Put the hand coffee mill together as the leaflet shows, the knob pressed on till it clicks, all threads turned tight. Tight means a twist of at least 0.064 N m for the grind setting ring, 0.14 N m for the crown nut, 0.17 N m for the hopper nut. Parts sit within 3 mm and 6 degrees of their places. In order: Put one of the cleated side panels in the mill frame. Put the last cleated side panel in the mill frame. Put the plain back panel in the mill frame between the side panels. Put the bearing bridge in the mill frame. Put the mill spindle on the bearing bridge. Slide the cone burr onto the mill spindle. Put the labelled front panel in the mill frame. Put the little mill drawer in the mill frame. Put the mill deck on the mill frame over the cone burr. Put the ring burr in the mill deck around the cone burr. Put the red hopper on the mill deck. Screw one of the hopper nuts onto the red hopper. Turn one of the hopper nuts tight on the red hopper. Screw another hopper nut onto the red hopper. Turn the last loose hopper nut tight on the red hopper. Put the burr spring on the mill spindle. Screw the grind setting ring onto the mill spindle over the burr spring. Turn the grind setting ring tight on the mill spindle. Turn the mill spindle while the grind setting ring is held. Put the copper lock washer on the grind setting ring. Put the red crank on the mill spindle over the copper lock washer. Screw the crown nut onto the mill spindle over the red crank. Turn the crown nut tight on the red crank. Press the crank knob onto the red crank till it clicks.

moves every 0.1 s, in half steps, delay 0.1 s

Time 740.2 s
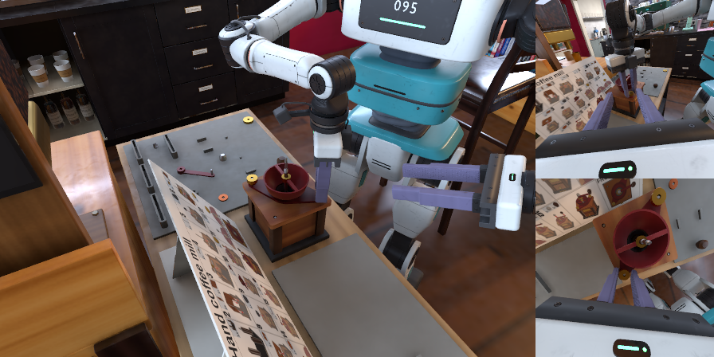C542 R524635387500600501498499600029e482575449 L553605364418529549552501585054e675579364

R500500500499398499500
R500500500500398500500
R500500500500398500500
R500500500499398499500
R500500500499398499500
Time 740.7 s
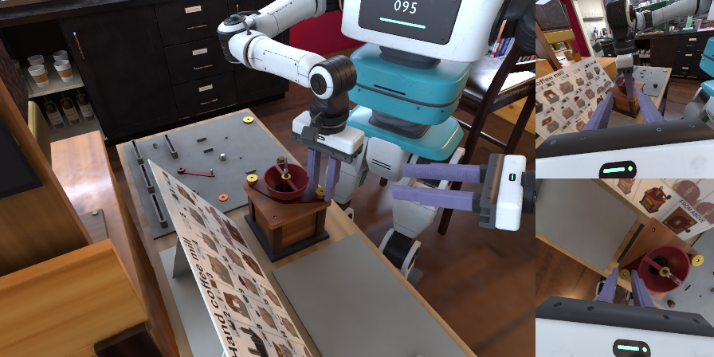C542 R524635387500600501416500554029e482572449 L553605364418529549552501585054e675579364

R500500500500398500500
R500500500500398500500
R499500499500398500500
R500500500500398500500
R500500500500398500500
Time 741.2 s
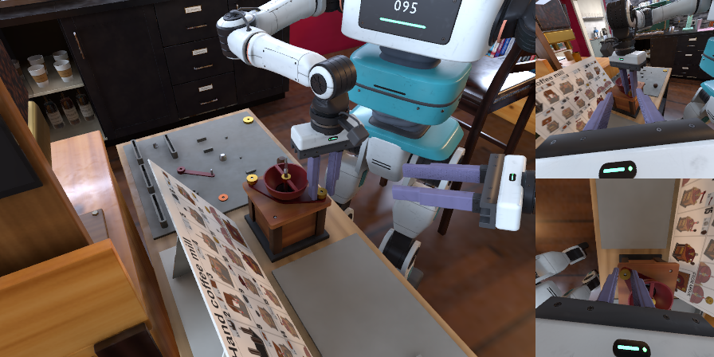C542 R524635387500600500408500461029e481570449 L553605364418529549552501585054e675579364

R500500500500396500500
R500500500501398499500
R500500500501398499500
R500498500499398499500
R500498500499398499500
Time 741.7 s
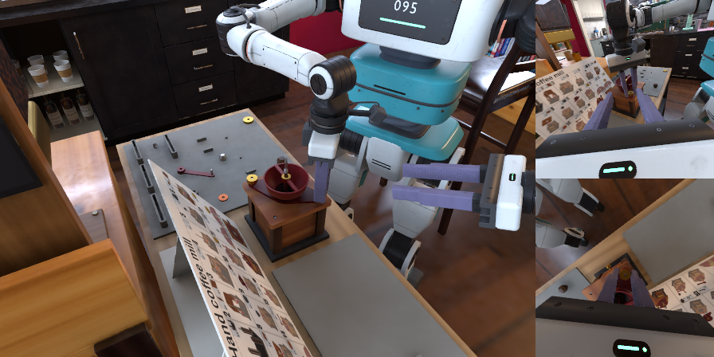C542 R524635387500600501482501402029e481568448 L553605364418529549552501585054e675579364

R500500500500398500500
R500502500500398500500
R500500500500398500500
R500500500500398500500
R500500500500398500500
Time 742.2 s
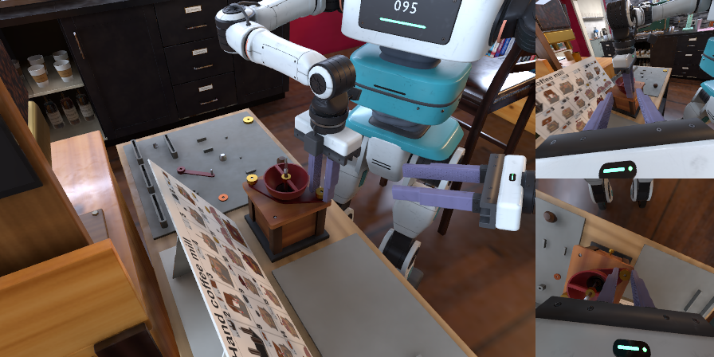C542 R524635387500600500572500430029e481567449 L553605364418529549552501585054e675579364

R500500500500398500500
R500500500500404500500
R500500500500440500500
hold
hold
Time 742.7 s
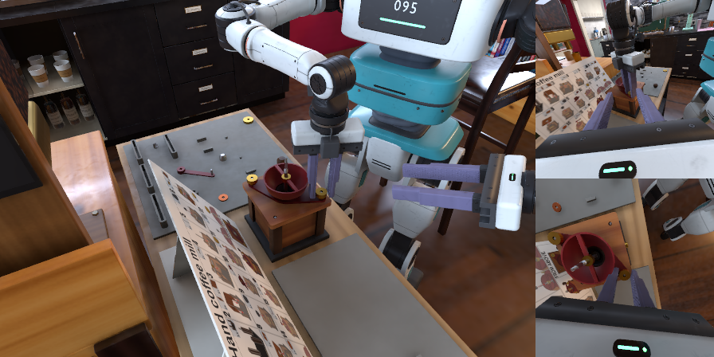C542 R524635387500600500600500507029e481566449 L553605364418529549552501585054e675579364

R500500500500500500488
hold
hold
R500500500
R500500500500508500500
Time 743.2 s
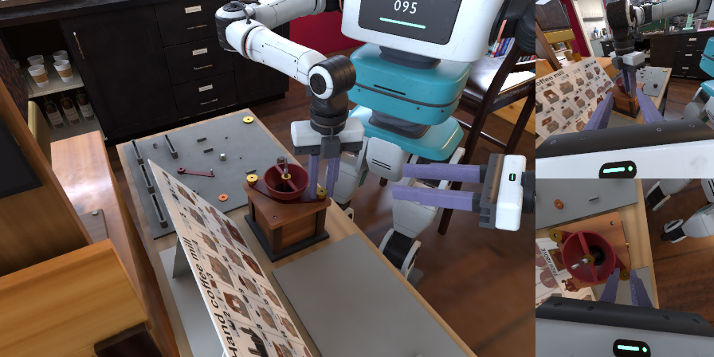C542 R524635387500600500600500509024e481566448 L553605364418529549552501585054e675579364

R500500500500546500492
R500500500500586500500
R500500500500604500500
R500500500500608500500
R499500501500608500500
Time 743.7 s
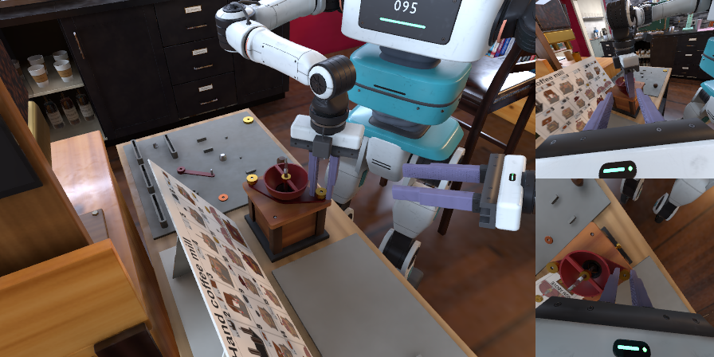C542 R524635387500600500589500455024e481567449 L553605364418529549552501585054e675579364

R499500501500608500500
R499500501501608501500
R499500501501608501500
R499500501500608500500
R497500503500608500500
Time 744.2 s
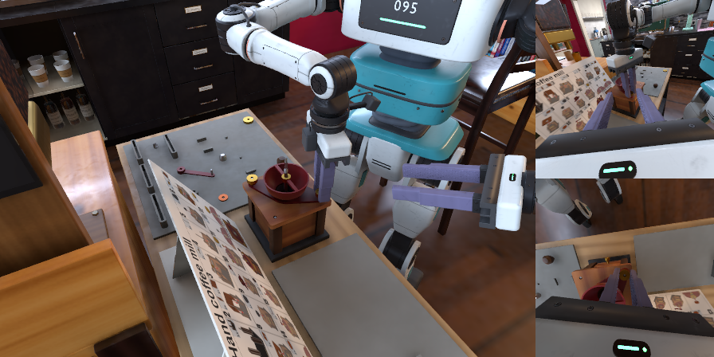C542 R524635387500600500507500400024e481568448 L553605364418529549552501585054e675579364

R497500503501608501500
R497500503501608501500
R497500503500608500500
R499500504500608500500
R499500504503606500500
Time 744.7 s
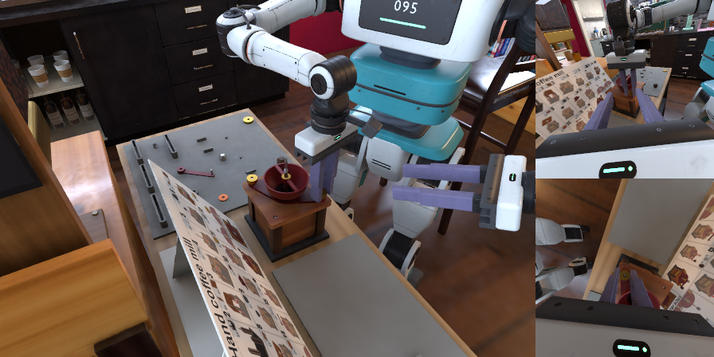C542 R524635387500600500418500443024e481569449 L553605364418529549552501585054e675579364

R499500504503606500500
R499500504501608499500e501518501
R499500504500608500500
R499500504501608501500
R499500501501610501500
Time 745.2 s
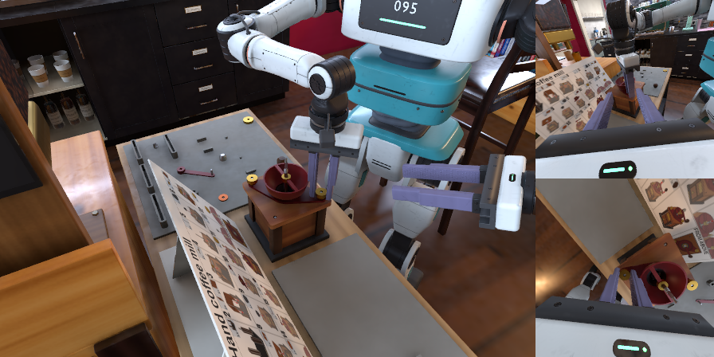C542 R524635387500600500408500540024e481573449 L553605364418529549552500585054e675579364

R497500500500610500500
R497500500500610500504
R497500500501610501500
R499500501501604501500
R500500503500564500490
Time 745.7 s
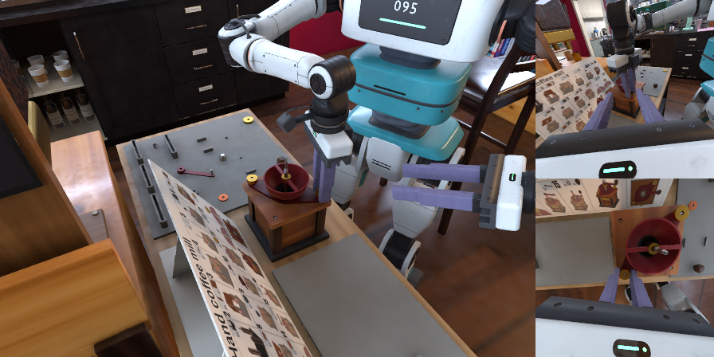C542 R524635387500600500487500599025e482575449 L553605364418529549552501585054e675579364

R500500503500522500490
hold
hold
hold
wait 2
R500500503503500500510
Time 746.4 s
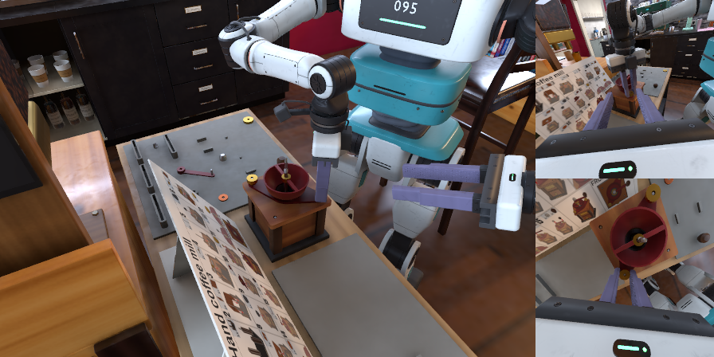C542 R524635387500600499516500599023e482576449 L553605364418529549552501585054e675579364

R500500503503500500505
R500490500
R500474500
R492454506500496500507
R477434517500492500500e477456517
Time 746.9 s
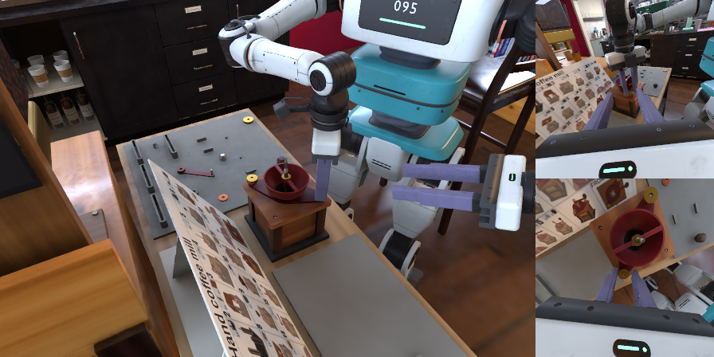C542 R524632387500600501516499599033e482575449 L553605364418529549552501585054e675579364

R460422529500490500500e465432530
R448418539500486500500e460422544 Le500500500
R440430548500482500500e456440560
R428452556500480500500e457458569
R419480562503478500500e456474581
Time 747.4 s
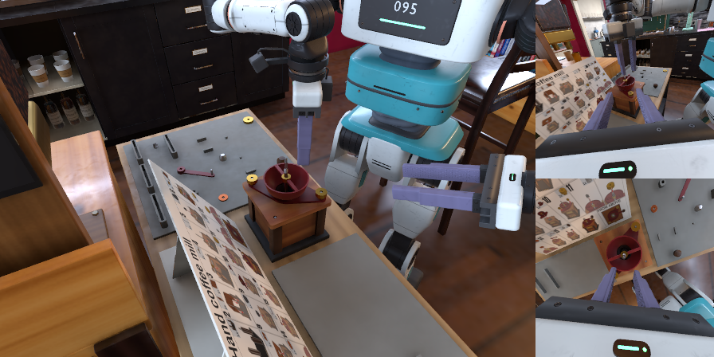C542 R512612396500600499504501600040e473559459 L553605364418529549552501585054e675580364

R417508565501478499500e459496587
R417530565501478499500e466516585
R418536563501478501500
R418540563501478501500
R419540562500476500500
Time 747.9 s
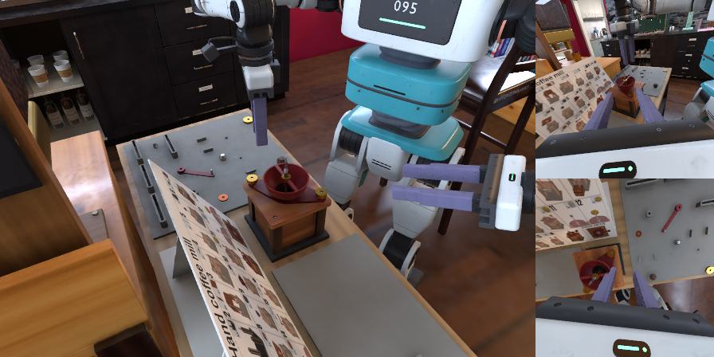C542 R490615413500600500483500599040e462558483 L553605364418529549552500585054e675579364

R419540562500476500500
R418540563501478501500
R418540563501478501500
R419540562500478500500
R419540562500478500500
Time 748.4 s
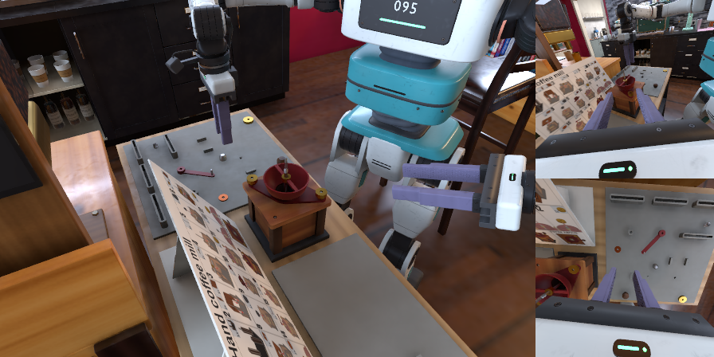C542 R467626431501600500462500592040e460564505 L553605364418529549552501585054e675579364

R418540563501478501500
R418540563500478503500
R418540563499478501500
R419540562500476500500
R418540561500476500500
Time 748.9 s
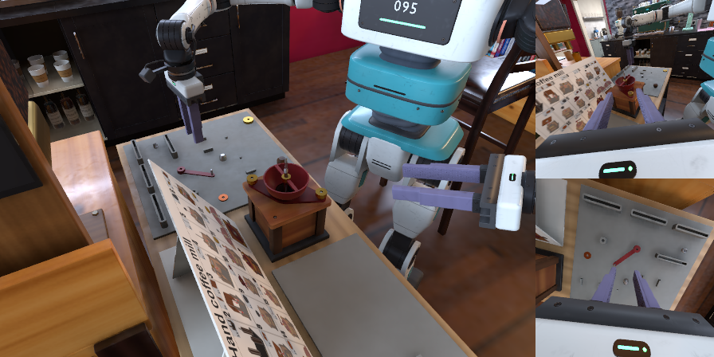C542 R444637448501600500443500582040e462566521 L553605364418529549552501585054e675579364

R418540561500478503500
R418538563500478503500
R419538562500478500500
R419540562500478500500
R422538559500478503500
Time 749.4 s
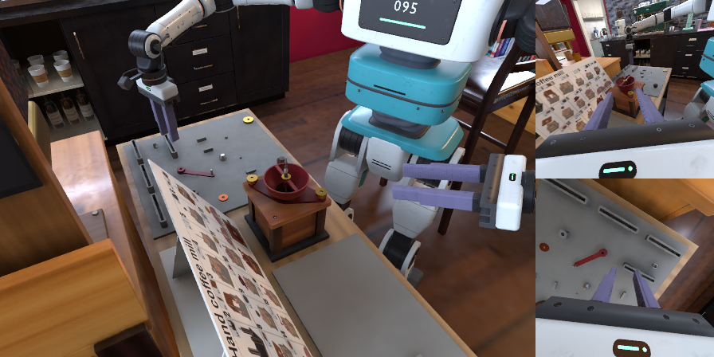C542 R422648466501600500427501568040e464568526 L553605364418529549552501586054e675579364

R429536554500478503500
R447532541500484503500
R470530521500492503500
R489524506
hold
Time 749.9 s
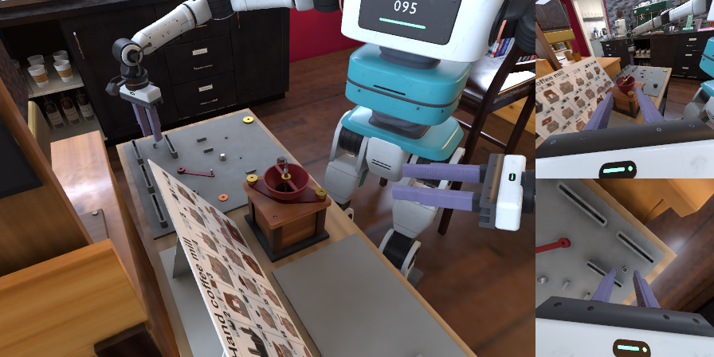C542 R405658478500600500417500556040e463572522 L553605364418529549552501586054e675579364

R499502499
hold
hold
hold
R503508497
R504518496499498499500
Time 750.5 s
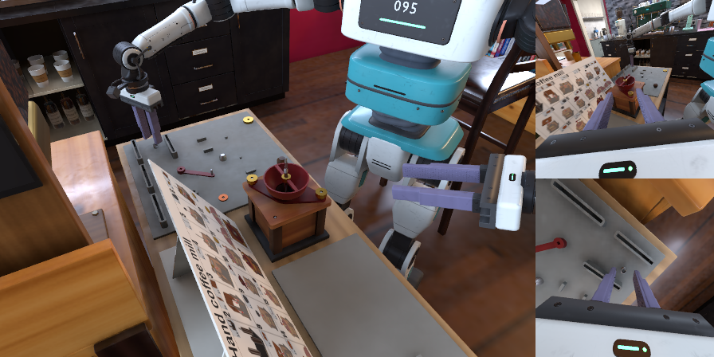C542 R405660478500600500417500556040e463572522 L553605364418529549552501585054e675579364

R503524497
R501526499
R500522500
R500514500
R500506500
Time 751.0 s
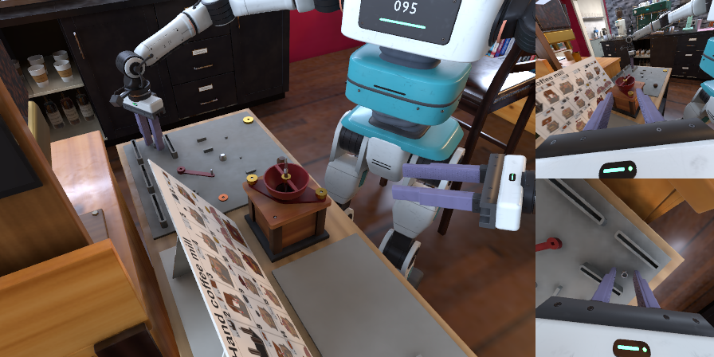C542 R405666478500600500416500555040e463575520 L553605364418529549552501585054e675579364

R500502500
hold
R500500500500500500460
hold
hold
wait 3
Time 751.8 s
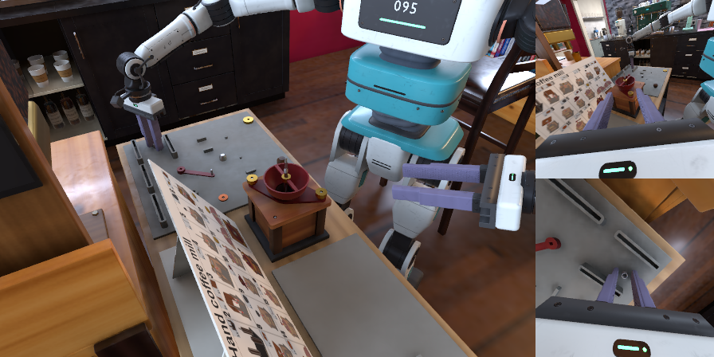C542 R405666478500600500416500555019e463575520 L553605364418529549552501585054e675579364

hold
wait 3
R501484499
R507466495500498500500
R523450480500494500500
R544444464500488500500e503470524
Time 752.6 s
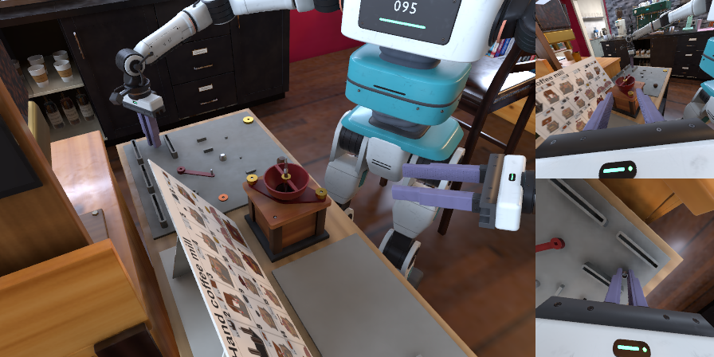C542 R406663477500600500416500554013e463574521 L553605364418529549552501585054e675579364

R561446448501482499500
R574454440501478499500
R576460437501476499500
R578460435500476497500
R576460434500476497500
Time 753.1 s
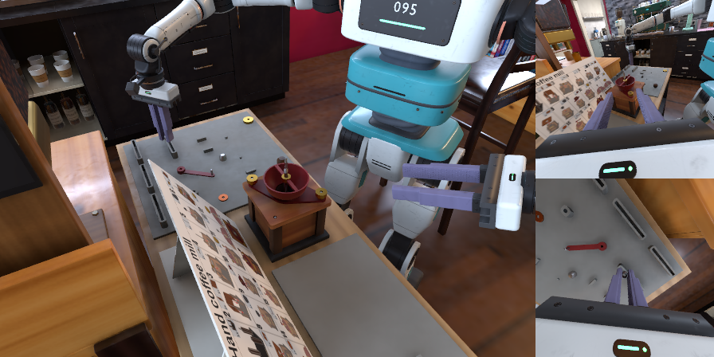C542 R423649463499600500408499539013e464568525 L553605364418529550552501585054e675580364

R576462434500478497500
R576462434499478499500
R578460435499476499500
R578460435501476499500
R576460434501478499500e490490448
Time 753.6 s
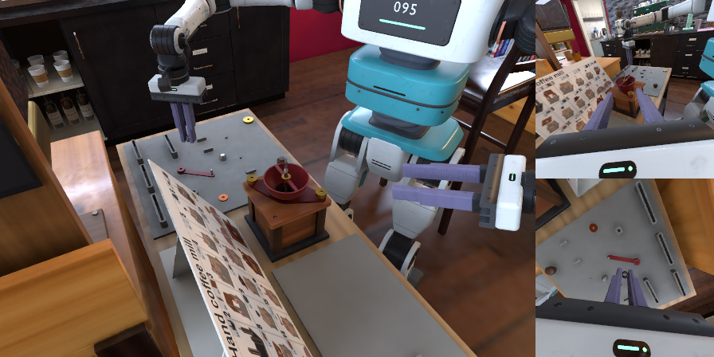C542 R444638445500600500402500517013e462567519 L553605364418529549552501585054e675580364

R576460434500478497500e492488444
R578462435499476499500e493488442
R576462437500476500500
R576458434500478500500
R576458434499478499500
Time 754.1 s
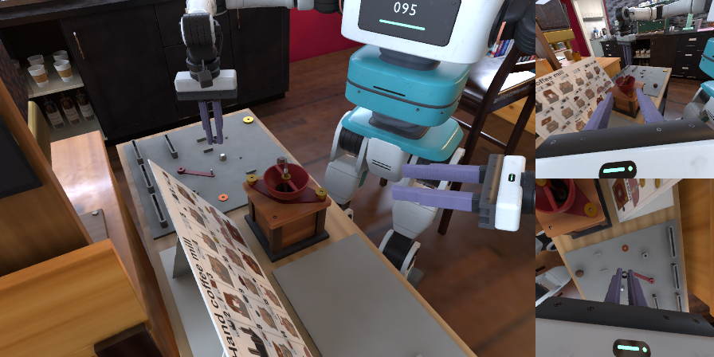C542 R465627427500600500400500495013e460564502 L553605364418529550552500585054e675580364

R576462437500476497500
R578462435501476499500
R576460434500478500500
R576460434499478499500
R575462436499476499500
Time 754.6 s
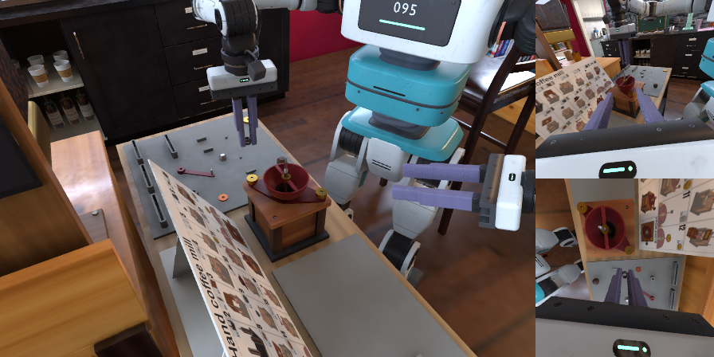C542 R487615409500600501404501473013e463560479 L553605364418529549552501585054e675580364

R571468440499478499500
R564476447499482501500
R544494464499488501500
R522512482499492499500
R505512494
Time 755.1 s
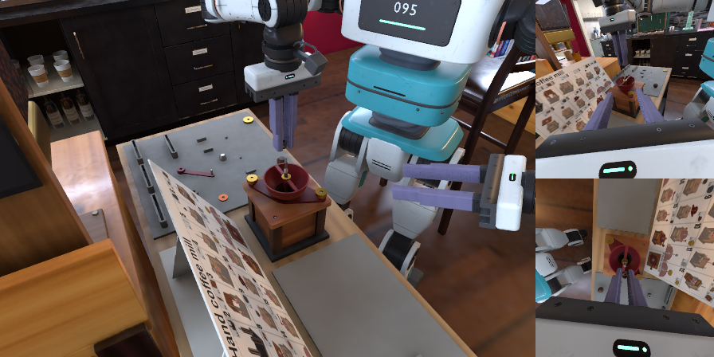C542 R505608394500600501410500456013e472556460 L553605364418529549552501585054e675580364

hold
R500500500
hold
R500502500
R500512497
R500522494
